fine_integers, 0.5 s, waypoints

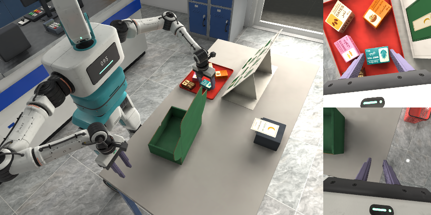R 376 -298 922, 18 0 -98, 0 -100 0, 40. L 465 433 805, 7 23 -97, 97 -26 0, 88. Base. Camera 814 -559 1818, -39 53 -75, 88 47 -12
37561,-29796,92182,31286,33,2776,4000,46504,43344,80508,-23622,-18182,-2943,8752,0,0,0

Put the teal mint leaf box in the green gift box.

37587,-29803,92162,31286,32,2776,4000,46558,43264,80589,-23628,-18182,-2942,5952,21,-10,-3
